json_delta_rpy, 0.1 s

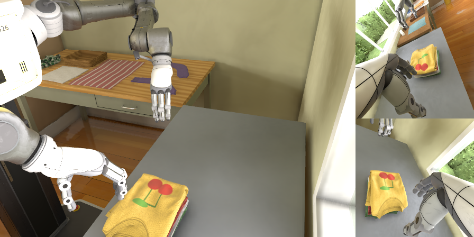R 611 -195 272, 1 0 -100, 65 76 0, 80, tips 11 3 134, 25 99 136, 6 99 135, -11 100 132. L 546 204 247, 0 -1 -100, -45 89 0, 79, tips 11 -3 134, 25 -98 136, 6 -98 136, -11 -99 132. Base. Camera 966 -472 700, -40 75 -53, 90 43 -5

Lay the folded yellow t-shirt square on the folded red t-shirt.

{"right": {"position": {"x": -3.6, "y": -8.5, "z": 0.2}, "rotation": {"roll": 0.1, "pitch": -0.1, "yaw": -0.7}, "grip": 0.83, "thumb": {"thumb_x": -0.2, "thumb_y": -1.0, "thumb_z": 0.0}, "index": {"index_x": 0.0, "index_y": 1.4, "index_z": 0.0}, "middle": {"middle_x": 0.0, "middle_y": 1.1, "middle_z": 0.0}, "ring": {"ring_x": 0.0, "ring_y": 1.2, "ring_z": 0.0}}, "left": {"position": {"x": -0.1, "y": 2.2, "z": 1.3}, "rotation": {"roll": 0.0, "pitch": 0.0, "yaw": 0.8}, "grip": 0.84, "thumb": {"thumb_x": -0.6, "thumb_y": 1.5, "thumb_z": 0.0}, "index": {"index_x": 0.0, "index_y": -1.2, "index_z": 0.0}, "middle": {"middle_x": 0.0, "middle_y": -1.7, "middle_z": 0.0}, "ring": {"ring_x": 0.0, "ring_y": -1.2, "ring_z": 0.0}}}
